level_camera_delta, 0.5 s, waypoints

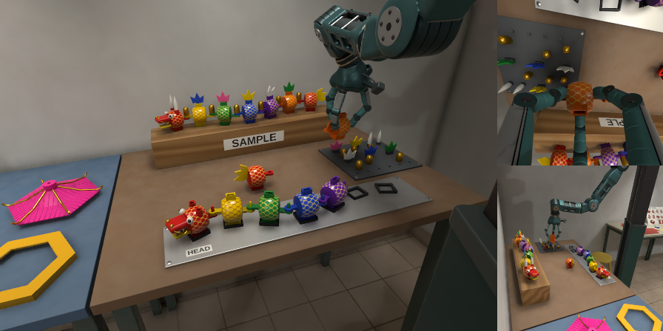R 235 275 744, -10 99 9, -99 -11 9, 44, tips 0 -32 152, 27 15 152, -25 15 152. Base. Camera 1187, -2 47 88, 100 5 0

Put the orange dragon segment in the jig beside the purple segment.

R489532467507585520485t500510497i491489496m506494497
